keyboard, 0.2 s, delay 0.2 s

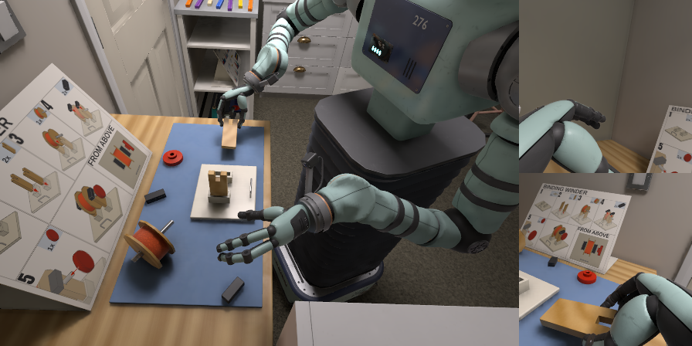R -62 484 610, -9 81 -58, -99 -11 0, 22, tips 13 15 104, 13 61 105, 5 37 58. L -23 379 214, -94 34 7, 23 43 87, 81, tips 13 10 103, 18 -89 104, 3 -89 105. Base. Camera 548, 3 75 66, 100 -4 0

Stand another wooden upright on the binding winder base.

R> a1 r18 s21 i3 q11 j7 x15 thumb 0 3 -1 index 0 -4 -2
